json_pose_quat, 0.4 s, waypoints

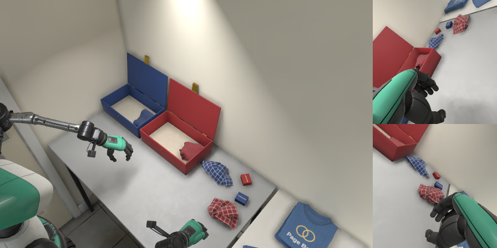R 464 -313 131, 13 1 -99, 99 2 13, 25, tips 15 27 124, 21 68 125, 4 66 125, -13 67 121, -27 69 109. L 503 144 165, 0 1 -100, -81 59 0, 41, tips 15 -19 124, 21 -75 126, 4 -75 126, -12 -75 121, -28 -77 109. Base. Camera 135 -602 1205, 50 47 -73, 67 -74 -1
{"right": {"position": [0.464, -0.313, 0.131], "rotation": [0.042, 0.699, 0.712, 0.046], "gripper": 0.025, "thumb": [0.015, 0.027, 0.124], "index": [0.021, 0.068, 0.125], "middle": [0.004, 0.066, 0.125], "ring": [-0.013, 0.067, 0.121], "little": [-0.027, 0.069, 0.109]}, "left": {"position": [0.503, 0.144, 0.165], "rotation": [0.004, -0.452, 0.892, 0.004], "gripper": 0.041, "thumb": [0.015, -0.019, 0.124], "index": [0.021, -0.075, 0.126], "middle": [0.004, -0.075, 0.126], "ring": [-0.012, -0.075, 0.121], "little": [-0.028, -0.077, 0.109]}, "base": [0.000, 0.000, 0.000]}

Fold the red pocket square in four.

{"right": {"position": [0.511, -0.353, 0.092], "rotation": [0.197, 0.646, 0.705, 0.219], "gripper": 0.023, "thumb": [0.015, 0.028, 0.124], "index": [0.021, 0.066, 0.125]}, "left": {"gripper": 0.040, "thumb": [0.015, -0.020, 0.124], "little": [-0.028, -0.077, 0.110]}}
